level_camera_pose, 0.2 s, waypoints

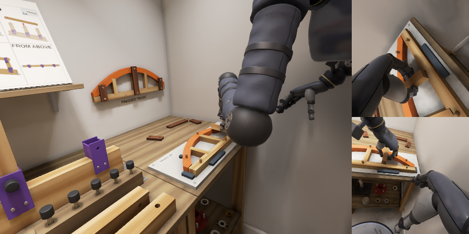R 444 196 631, -35 93 -15, -49 -4 87, 96, tips 15 -12 123, 21 106 124, 4 106 125, -13 107 122, -28 104 102. L 198 272 722, -35 94 0, -59 -22 -78, 16, tips 15 -31 124, 24 -62 125, 6 -62 125, -10 -43 56, -22 -42 51. Camera 327, -2 28 96, 100 7 0
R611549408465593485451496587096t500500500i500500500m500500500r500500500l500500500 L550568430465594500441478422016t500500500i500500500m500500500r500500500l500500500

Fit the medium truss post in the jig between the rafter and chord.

L550568430466594499441478422001t501490497i499505498m500505498l501501500
